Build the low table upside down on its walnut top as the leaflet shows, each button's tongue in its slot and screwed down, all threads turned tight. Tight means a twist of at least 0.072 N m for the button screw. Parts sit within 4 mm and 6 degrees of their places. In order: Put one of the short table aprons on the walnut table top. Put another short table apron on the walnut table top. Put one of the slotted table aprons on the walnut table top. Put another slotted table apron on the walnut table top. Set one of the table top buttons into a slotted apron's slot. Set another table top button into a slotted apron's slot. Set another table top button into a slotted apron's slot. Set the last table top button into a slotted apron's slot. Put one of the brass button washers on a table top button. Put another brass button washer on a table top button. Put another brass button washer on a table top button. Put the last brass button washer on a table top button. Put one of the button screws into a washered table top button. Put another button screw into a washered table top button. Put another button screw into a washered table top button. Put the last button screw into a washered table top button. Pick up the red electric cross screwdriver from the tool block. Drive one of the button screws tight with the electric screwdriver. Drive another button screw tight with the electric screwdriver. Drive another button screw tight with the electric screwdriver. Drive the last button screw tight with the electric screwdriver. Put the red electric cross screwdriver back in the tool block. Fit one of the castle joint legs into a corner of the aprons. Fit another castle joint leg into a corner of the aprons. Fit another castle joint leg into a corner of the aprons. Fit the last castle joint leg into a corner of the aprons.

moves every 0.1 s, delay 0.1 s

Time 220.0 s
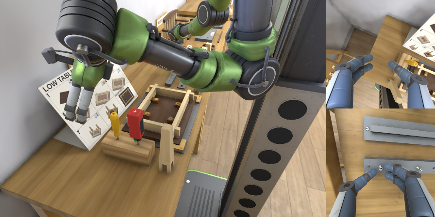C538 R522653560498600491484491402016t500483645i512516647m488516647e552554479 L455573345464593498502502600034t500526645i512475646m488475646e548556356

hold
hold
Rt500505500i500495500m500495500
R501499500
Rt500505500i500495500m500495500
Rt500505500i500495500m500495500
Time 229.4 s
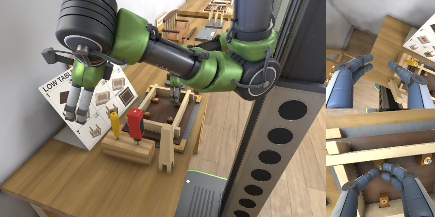C538 R517648459503599489467490406009t500486646i512514647m488510646e588555454 L455573344463593498502502600034t500526645i512475646m488475646e548556356

hold
hold
Rm500501500
R500497500
R500492500
R501486500
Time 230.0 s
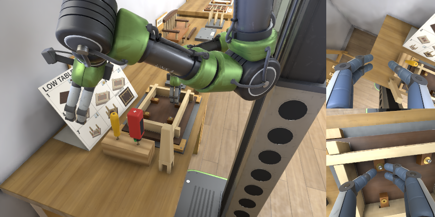C538 R517648459503599489467490406016t500483646i512516647m488516647e588555455 L455573344463593498502502600034t500526645i512475646m488475646e548556356

R501483499
R501482499
R501486500
R501491500
hold
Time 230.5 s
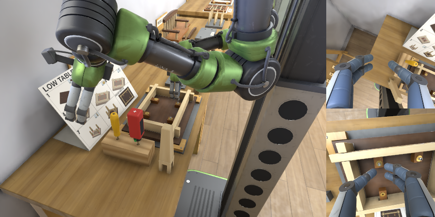C538 R518641459503599489467490406016t500483646i512516647m488516647e591554455 L455573344463593498502502600034t500526645i512475646m488475646e548556356

hold
hold
R500497508501502500500
R500493519501505500500
R500487537501510500500
R500483551502515500500
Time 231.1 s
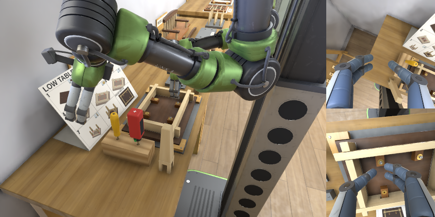C538 R517640461502599489465491407016t500483646i512516647m488516647e591554454 L455573344463593498502502600034t500526645i512475646m488475646e548556356

R499484563502520500500
R498488570503524500500
R498497573503530500500
R497506575504534500500
R497513575504538500500
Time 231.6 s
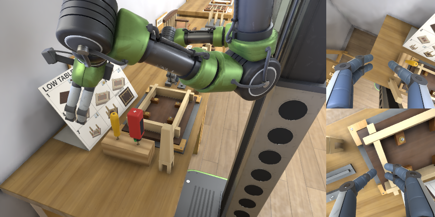C538 R517635486499600491439492421016t500483646i512516647m488516647e583556445 L455573344463593498502502600034t500526645i512475646m488475646e548556356

R497517576504539500500
R499517576503540501500
R501517575502539501500
R502517570502537502500
R502517563502532502500
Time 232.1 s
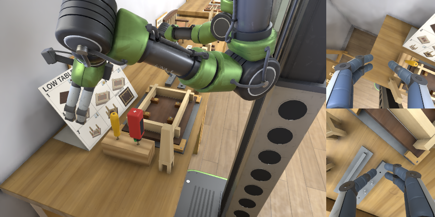C538 R515641518494600496406493465016t500483646i512516647m488516647e561558456 L455573344464593498502502600034t500526645i512475646m488475646e548556356

R502515546502524501500
R502512529501515501500
R501507513
R501503505500503500500
hold
